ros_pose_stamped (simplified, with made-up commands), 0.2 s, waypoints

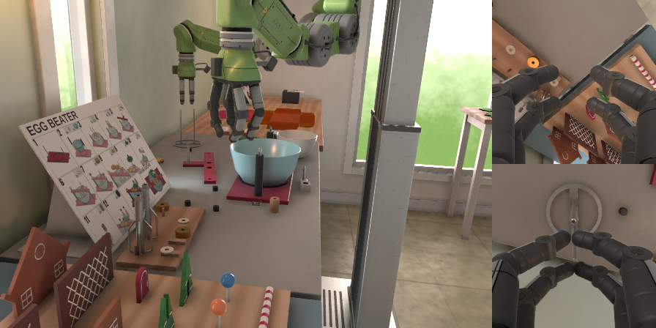R 628 -149 992, 0 0 -100, -31 95 0, 0, tips 18 -10 144, 18 6 143, -18 7 144, -18 -7 143. L 288 669 1085, 0 0 -100, -70 72 0, 30, tips 19 23 146, 18 -23 146, -18 -22 146, -18 22 146. Base. Camera 149 1427 1269, 14 -94 -31, -99 -16 3
right_pose: {position: {x: 0.6283, y: -0.1487, z: 0.9924}, orientation: {x: 0.157, y: -0.988, z: 0.001, w: 0.001}}
right_gripper: {position: 0.0002}
right_thumb: {thumb_x: 0.0184, thumb_y: -0.0103, thumb_z: 0.1441}
right_index: {index_x: 0.0184, index_y: 0.0059, index_z: 0.1430}
right_middle: {middle_x: -0.0184, middle_y: 0.0070, middle_z: 0.1437}
right_ring: {ring_x: -0.0184, ring_y: -0.0075, ring_z: 0.1434}
left_pose: {position: {x: 0.2879, y: 0.6686, z: 1.0846}, orientation: {x: 0.375, y: -0.927, z: 0.001, w: 0.001}}
left_gripper: {position: 0.0297}
left_thumb: {thumb_x: 0.0188, thumb_y: 0.0230, thumb_z: 0.1463}
left_index: {index_x: 0.0184, index_y: -0.0227, index_z: 0.1460}
left_middle: {middle_x: -0.0184, middle_y: -0.0222, middle_z: 0.1463}
left_ring: {ring_x: -0.0184, ring_y: 0.0222, ring_z: 0.1463}
base: {forward: 0.0000, left: 0.0000, turn_left: 0.000}

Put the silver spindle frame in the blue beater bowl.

right_pose: {position: {x: 0.6287, y: -0.1483, z: 0.9917}, orientation: {x: 0.157, y: -0.988, z: 0.001, w: 0.000}}
right_gripper: {position: 0.0147}
right_thumb: {thumb_x: 0.0184, thumb_y: -0.0158, thumb_z: 0.1465}
right_index: {index_x: 0.0184, index_y: 0.0154, index_z: 0.1463}
right_middle: {middle_x: -0.0184, middle_y: 0.0154, middle_z: 0.1465}
right_ring: {ring_x: -0.0184, ring_y: -0.0159, ring_z: 0.1463}
left_pose: {position: {x: 0.2883, y: 0.6683, z: 1.0846}, orientation: {x: 0.375, y: -0.927, z: 0.000, w: 0.001}}
left_gripper: {position: 0.0295}
left_thumb: {thumb_x: 0.0188, thumb_y: 0.0228, thumb_z: 0.1462}
left_index: {index_x: 0.0184, index_y: -0.0226, index_z: 0.1461}
left_middle: {middle_x: -0.0184, middle_y: -0.0218, middle_z: 0.1464}
left_ring: {ring_x: -0.0184, ring_y: 0.0218, ring_z: 0.1464}
